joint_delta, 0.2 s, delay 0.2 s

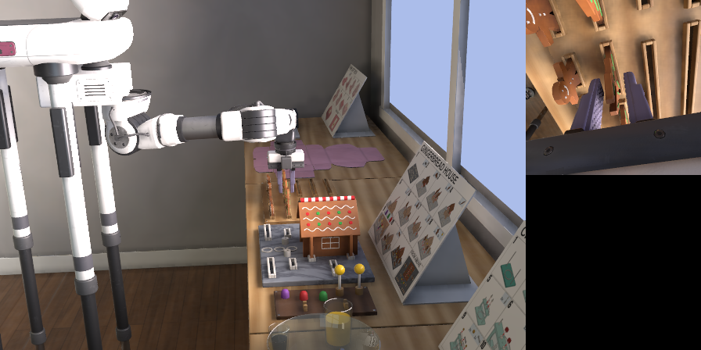R joints 22 96 -100 105 -86 79 -9, 665 245 863, 0 0 -100, 100 2 0, 25. Torso joints 642. Base. Camera 589 -1731 1529, 0 95 -30, 100 -1 -4

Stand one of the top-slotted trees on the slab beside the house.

R499497496499496497500492 B500500500
